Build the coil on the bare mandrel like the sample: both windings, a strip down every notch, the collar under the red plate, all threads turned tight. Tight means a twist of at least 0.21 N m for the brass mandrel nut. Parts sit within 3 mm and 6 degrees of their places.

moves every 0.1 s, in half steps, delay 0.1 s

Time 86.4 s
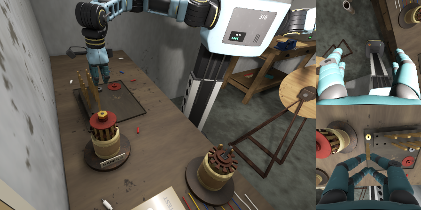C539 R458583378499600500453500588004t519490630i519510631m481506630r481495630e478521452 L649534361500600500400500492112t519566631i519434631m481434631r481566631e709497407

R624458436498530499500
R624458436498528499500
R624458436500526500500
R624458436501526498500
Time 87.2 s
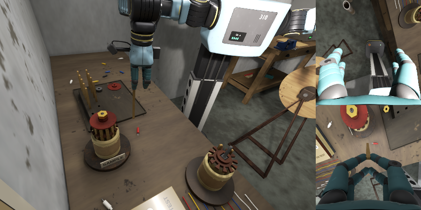C539 R497569356499600500484500599004t519490630i519510631m481506630r481495630e478524430 L649534361500600500400500492112t519566631i519434631m481434631r481566631e709497407

R624458436498524499500
R624456436500524500500
R624456436500522500500
R623458437500522500500
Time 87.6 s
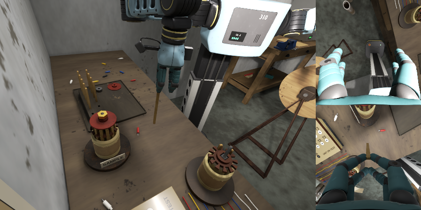C539 R517562345499600500498500600004t519490630i519510631m481506630r481495630e484524412 L649534361500600500400500492112t519566631i519434631m481434631r481566631e709497407

R623458437498522499500
R623458437498522499500
R623458437498522499500e591470410
R623460437498522499500e600458417
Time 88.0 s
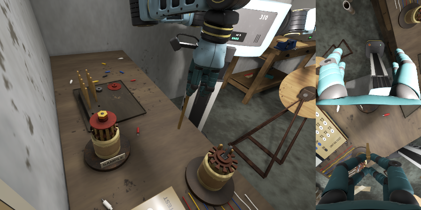C539 R537556334499600500510500599004t519490630i519510631m481506630r481495630e495523395 L649534361500600500400500492112t519566631i519434631m481434631r481566631e709497407

R623462437497524500500e607456425
R623466437497528500500i500477487e616452433
R624470436497532500500e628456441
R620490437497530500500e632470451
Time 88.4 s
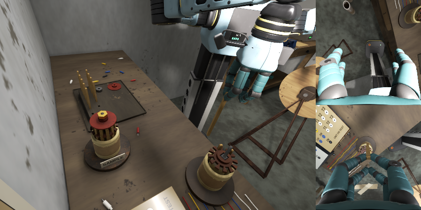C539 R557550324500600501524499597004t519490630i519510631m481506630r481495630e512516382 L649534361500600500400500492112t519566631i519434631m481434631r481566631e709496407

R612518441497524500500
R587550454497518500500
R552580473497514500500
R520586489498512499500
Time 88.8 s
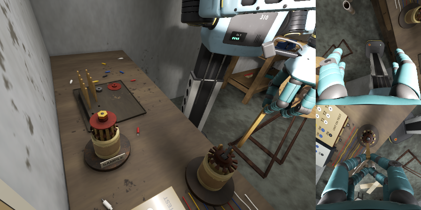C539 R576551314499600501538499593004t519490630i519510631m481506630r481495630e533513375 L650535361500600500400500492112t519566631i519434631m481434631r481566631e709497407

R501578498498508499500
R496554502
hold
hold
